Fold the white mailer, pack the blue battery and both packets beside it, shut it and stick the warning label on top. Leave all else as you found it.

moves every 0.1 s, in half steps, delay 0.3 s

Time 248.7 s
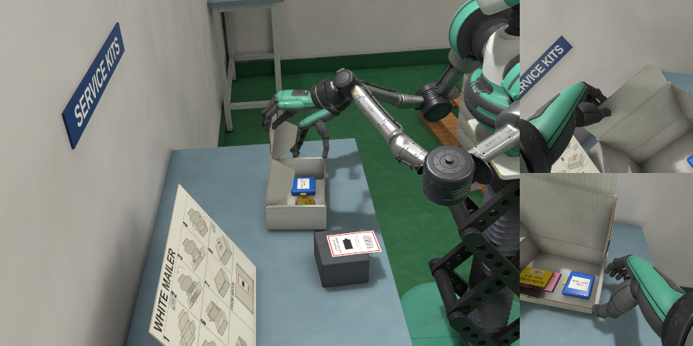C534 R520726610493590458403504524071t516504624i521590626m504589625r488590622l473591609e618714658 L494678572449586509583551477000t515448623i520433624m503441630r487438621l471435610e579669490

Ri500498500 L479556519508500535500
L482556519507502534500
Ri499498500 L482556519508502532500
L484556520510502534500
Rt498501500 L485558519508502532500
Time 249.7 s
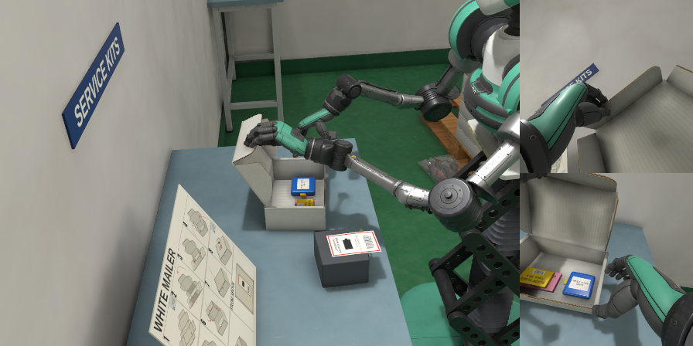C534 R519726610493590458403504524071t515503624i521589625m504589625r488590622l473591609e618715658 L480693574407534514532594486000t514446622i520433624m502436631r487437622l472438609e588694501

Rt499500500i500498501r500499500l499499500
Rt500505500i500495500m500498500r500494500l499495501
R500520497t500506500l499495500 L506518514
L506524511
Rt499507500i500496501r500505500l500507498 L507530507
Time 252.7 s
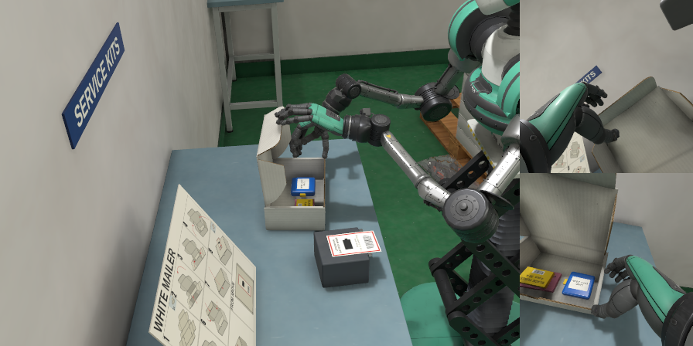C534 R519726611493590457403504524070t516503624i521589625m504588625r487588622l472588609e618714658 L507683575414551509550586486067t515491624i521404626m504415625r487412621l472413609e594694490

Rl500491501 L535482497500500494500i500504500
L528486499500500494500i500504500r500501500
Ri499500500m500501500r500506500l500506499 Li500504500
Li500504500
Ri499497500m500499500r500498500l501501500 Li500504500
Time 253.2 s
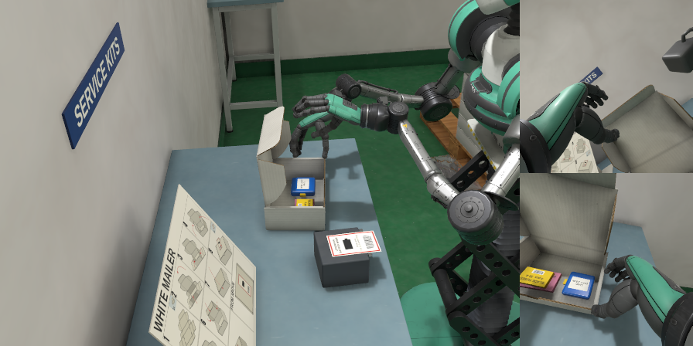C534 R519727611493590457403504524070t517503624i522588625m504588625r488582622l472583610e618714658 L517678575417556509554583485063t515491624i521410626m504415625r487415621l473413609e596694487

Rl501493500
hold
hold
Ri500500501m500502500r500508499l499508499 L494502500
Ri500497501m499500500r500500499l500502500
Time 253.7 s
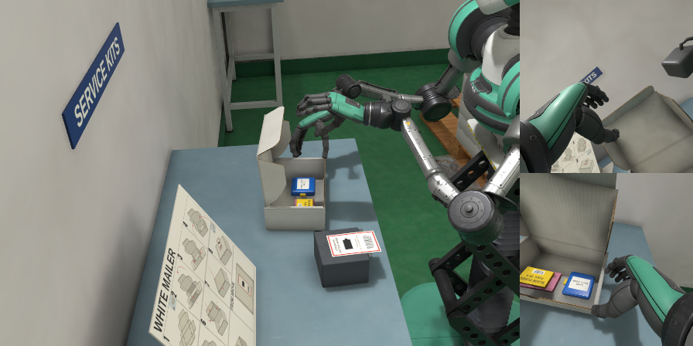C534 R519727611493590457403504524070t516503624i521589625m504587625r488582622l473583609e618714658 L517678575418556509554583485061t515491624i521415626m504415625r487415622l473413609e596694488

Rl500498500
hold
hold
R501508496i499500500m501502500r500508500l500508499
R501500496
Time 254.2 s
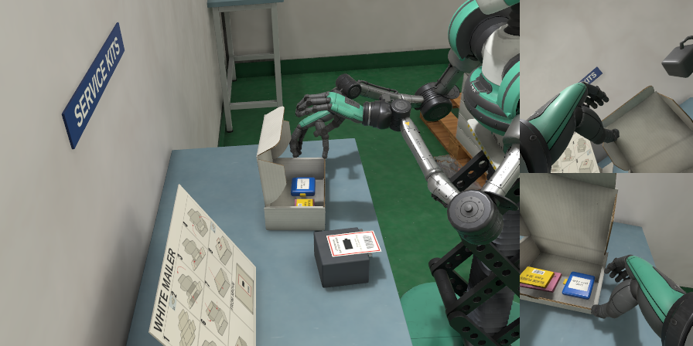C534 R519726611493590457403504524070t517503624i522589625m503587625r488582621l473584609e618714658 L517678575418556509554583485061t515491624i521415626m504415625r487415622l473413609e595694488

R496492496500494497500i500496500m500499500r500498500l500498500
R491488497501490501500i500499500m500501500r500502500l500501500 L499500499
R489492498502488504500i501501500l500502500
R490500499502488504500
R494506500
L500500500
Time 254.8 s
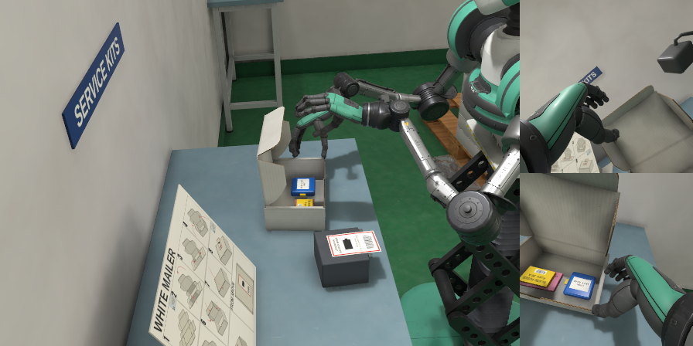C534 R518725610496591458402504519069t515504624i521587625m504588625r488586621l472589609e616713659 L516678575418556509554582485061t515491624i521415626m504415625r487415622l473413609e595694488

hold
R500500500
R500504500t499500500 L501498499
R499510499 L504498498
R499516499
R500522497t498501500
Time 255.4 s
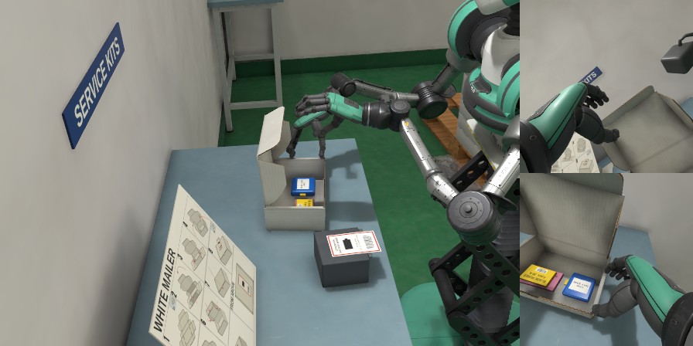C534 R517726610496591458401503515070t516504624i521589625m504589625r487589621l472591608e615713659 L517678575418556509554583485061t515491624i521415626m504415625r487415622l473413609e595694488

R500524497t497502500
hold
Rt495503500 L496502499501500499500
hold
Rt494504500i499500500
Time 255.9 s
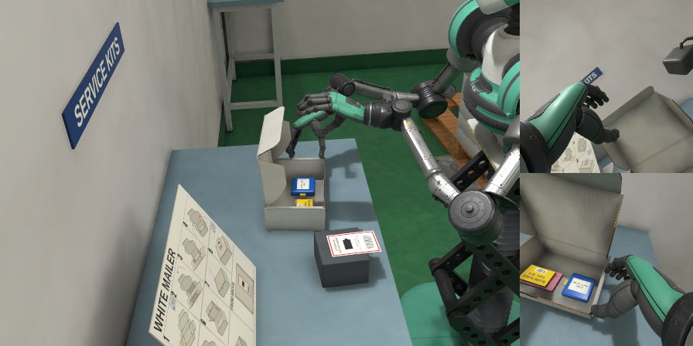C534 R517726610496590457401503515072t518502624i522589625m504589625r487589621l472591608e615713659 L518678575418556509555582485061t515491624i521415626m504415625r487415622l473413609e596694487

R501524496501500499500 L477490501499498486500
R500526497t493505500i499500501 L452478505497496468500
R500526497500500497500 L437470509497496456500
L434468510497498451500
L432468508497498451500e435440552
L434470507495498452500
Rt495504500i499500500 L435484511495496452500
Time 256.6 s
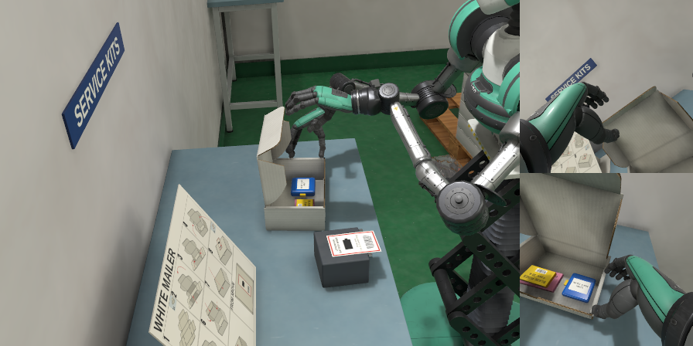C534 R517726610496590456401503515071t515504624i521589626m504589625r487589621l472591608e616713659 L509674576433574506573567486061t515491624i521415626m504415625r487415622l473413609e584687496

L437502515498496452500
Rt496505501 L438520519498496452500
L440532521497496453500
L448538517496496458500
R500526497503500497500 L458538516497498462500
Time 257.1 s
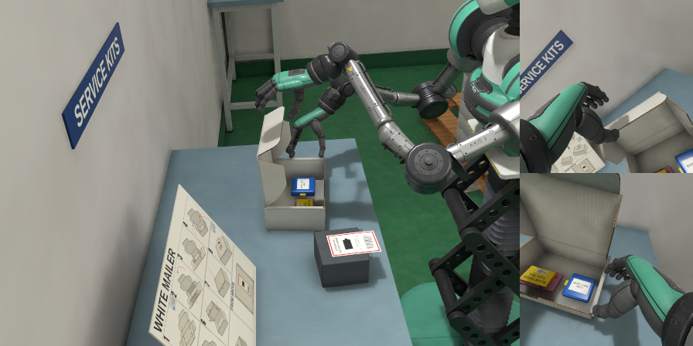C534 R517726610496590456401503515071t514504624i521589626m504589625r487589621l472591608e615713659 L496670578468595502594532486061t515491624i521415626m504415625r487415622l473413609e573674510

L482534508499498475500
Ri498500500 L507530501498498490500
L524530495499498499500
L529528492
Rt497505499 L531526493
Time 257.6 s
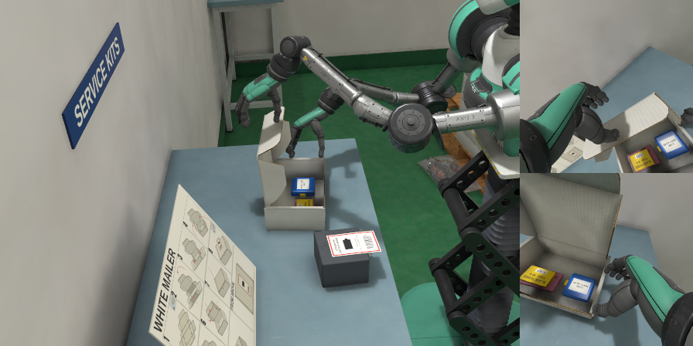C534 R516726610497590456401504515070t515504625i521589626m504589625r487589621l472591608e615713659 L487678583504600500599496488061t515491624i521415626m504415625r487415622l473413609e568662528

L531524496
L531526496
L531528496
L530530495e510524474
L525532496
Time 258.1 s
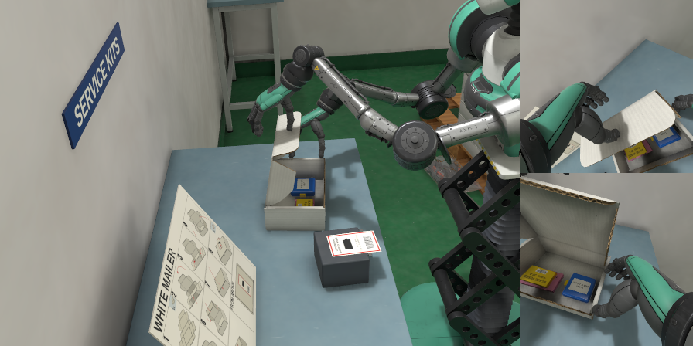C534 R517726610496590456401503515070t514504624i521590625m504589625r487589621l472591608e615713659 L497685581504600500599496488061t515491624i521415626m504415625r487415622l473413609e571672520

L523536496t500499500
L521538498
Rt498506501 L518540498
L517540497
L510530498
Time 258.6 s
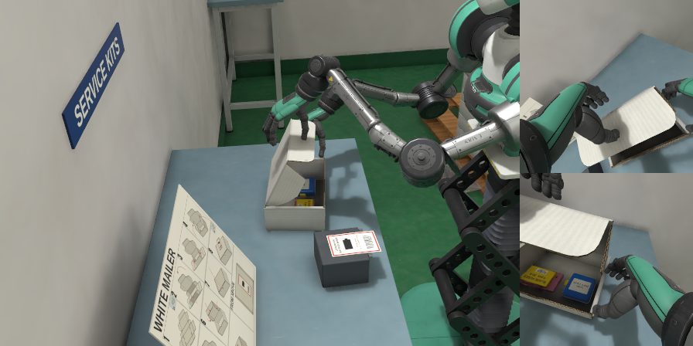C534 R517726610496590456401503515071t514504624i521590625m504589625r487589621l472591608e615713659 L505693580505600500599495489061t515491624i521415626m504415625r487415622l473413609e574679515

Lt500498500
Ri499499500
L494504500
Lt500497500
L499512499
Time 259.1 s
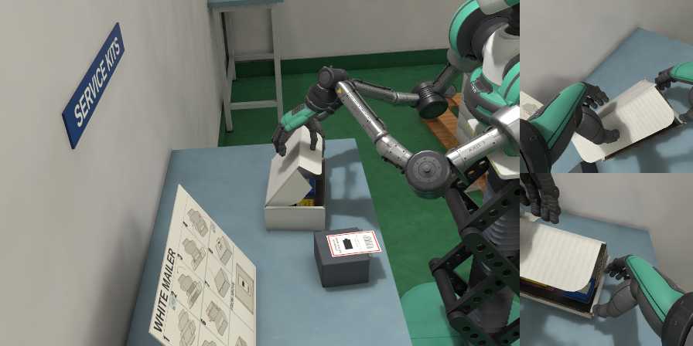C534 R517726610497590456401503515070t515504625i521590625m504589625r487589621l472591608e615713659 L509699580505600500599495488062t515492624i521415626m504415625r487415622l473413609e576683513

L501522499
Ri498498500 L504528498t500497500
L503530497
L503532497500498503500t501496500
L504530498502500510500
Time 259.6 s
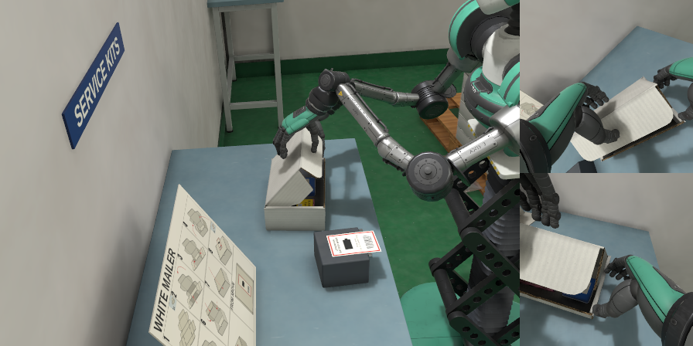C534 R517726610497590456401504515070t515504625i521590625m504589625r487589621l472591608e615713659 L510702580505600500599495488062t515492624i521415626m504415625r487415622l473413609e578685512

R500526497 L504530498502500518500
L506530497502500521500t500495500
Rt498505500i498498501 L504524498502500515500
hold
Ri498497501
